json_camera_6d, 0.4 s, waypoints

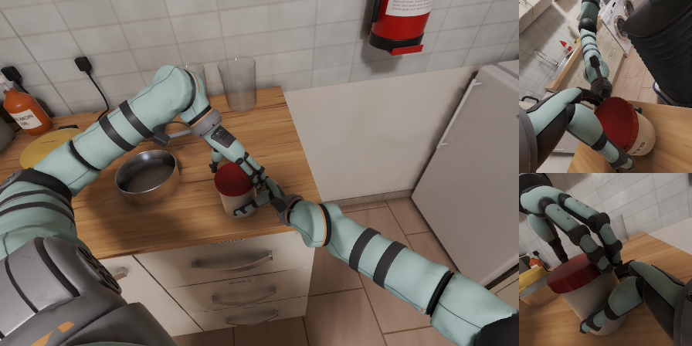R -41 50 602, -90 20 38, 12 -73 67, 73, tips 12 -7 104, 18 79 106, 4 79 106. L -49 9 555, 8 68 72, -89 -28 37, 81, tips 13 16 100, 18 -95 101, 4 -95 103. Camera 500, -8 -68 -72
{"right": {"position": [-0.041, 0.050, 0.602], "rotation": [-0.417, -0.652, -0.634, 0.122, -0.731, 0.671], "gripper": 0.073, "thumb": [0.012, -0.007, 0.104], "index": [0.018, 0.079, 0.106], "middle": [0.004, 0.079, 0.106]}, "left": {"position": [-0.049, 0.009, 0.555], "rotation": [-0.454, 0.672, -0.584, -0.887, -0.281, 0.366], "gripper": 0.081, "thumb": [0.013, 0.016, 0.100], "index": [0.018, -0.095, 0.101], "middle": [0.004, -0.095, 0.103]}}

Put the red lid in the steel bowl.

{"right": {"position": [-0.041, 0.050, 0.602], "rotation": [-0.417, -0.652, -0.633, 0.122, -0.730, 0.672], "gripper": 0.058, "thumb": [0.012, 0.016, 0.107], "index": [0.017, 0.063, 0.107], "middle": [0.003, 0.065, 0.104]}, "left": {"position": [-0.047, 0.011, 0.555], "rotation": [-0.589, 0.619, -0.519, -0.804, -0.389, 0.449], "gripper": 0.081, "thumb": [0.013, 0.016, 0.100], "index": [0.018, -0.094, 0.101], "middle": [0.004, -0.096, 0.103]}}
